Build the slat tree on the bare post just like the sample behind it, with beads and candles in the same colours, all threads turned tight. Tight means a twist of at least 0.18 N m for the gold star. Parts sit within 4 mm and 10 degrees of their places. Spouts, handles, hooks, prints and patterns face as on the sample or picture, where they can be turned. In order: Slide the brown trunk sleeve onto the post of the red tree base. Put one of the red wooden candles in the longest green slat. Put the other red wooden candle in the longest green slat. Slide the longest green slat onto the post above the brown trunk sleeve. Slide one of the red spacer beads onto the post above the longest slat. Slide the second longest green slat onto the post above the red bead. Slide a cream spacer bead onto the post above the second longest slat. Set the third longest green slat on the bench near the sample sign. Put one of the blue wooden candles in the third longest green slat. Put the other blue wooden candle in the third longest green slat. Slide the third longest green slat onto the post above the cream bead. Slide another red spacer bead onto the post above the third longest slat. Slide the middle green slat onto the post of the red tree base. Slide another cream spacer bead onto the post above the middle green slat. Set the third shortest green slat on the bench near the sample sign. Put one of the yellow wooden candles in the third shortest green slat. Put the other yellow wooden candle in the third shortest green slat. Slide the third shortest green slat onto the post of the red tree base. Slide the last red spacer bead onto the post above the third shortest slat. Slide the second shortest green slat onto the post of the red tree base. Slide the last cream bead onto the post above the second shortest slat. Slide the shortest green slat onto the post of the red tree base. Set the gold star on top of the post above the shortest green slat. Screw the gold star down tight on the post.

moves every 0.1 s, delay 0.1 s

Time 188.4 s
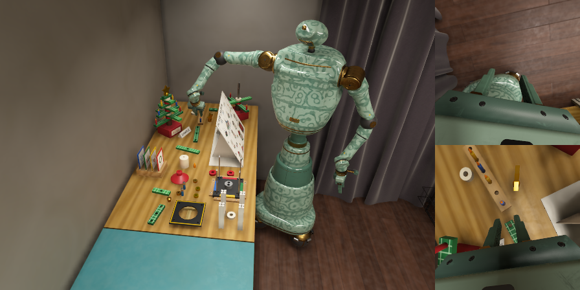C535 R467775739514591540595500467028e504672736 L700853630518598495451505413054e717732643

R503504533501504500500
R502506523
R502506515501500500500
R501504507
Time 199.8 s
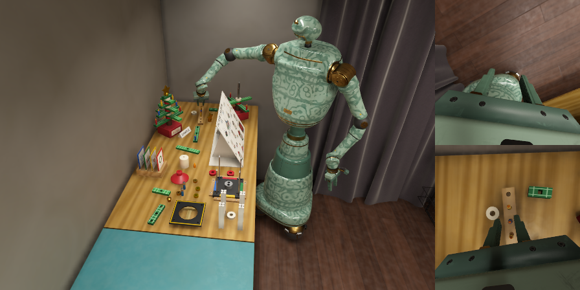C535 R467778779493590543599500516028e520681778 L688853634517598490430505429054e708732642

hold
hold
R501505499
R502512499
R502518500
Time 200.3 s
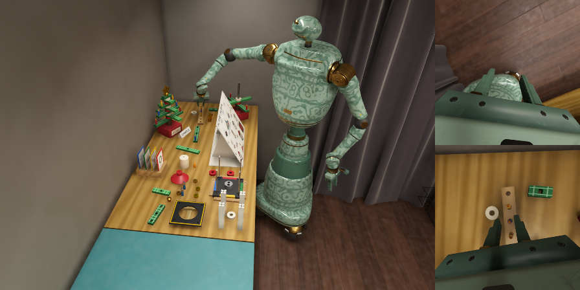C535 R467780778493590543599500516028e520683777 L688853634517598490430505429054e708732642

R501521500
R500522500
R500521499
R500517499
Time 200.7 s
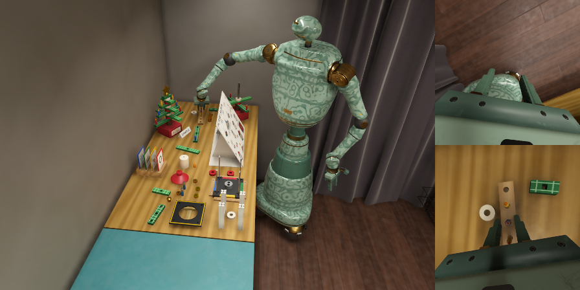C535 R467789778493590543599500516028e519689773 L688853634517598490430505429054e708732642

R501513500
R500506500
hold
hold
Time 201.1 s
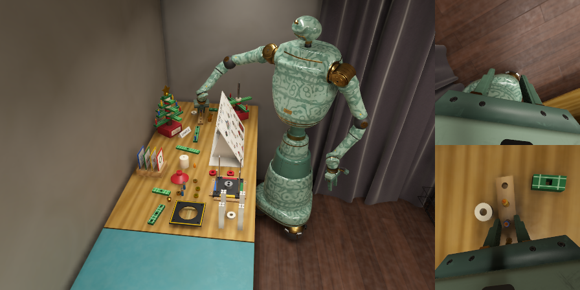C535 R467793778493590543599500516028e519692771 L688853634517598490430505429054e708732642

R500500500500500500472
hold
hold
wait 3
R500491500
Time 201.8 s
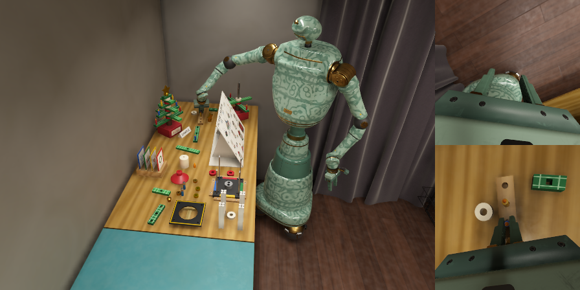C535 R467793778493590543599500516010e519692771 L688853634517598490430505429054e708732642

R500483500
R499476500500499500500
R496474498500497500500
R490477494500493500500
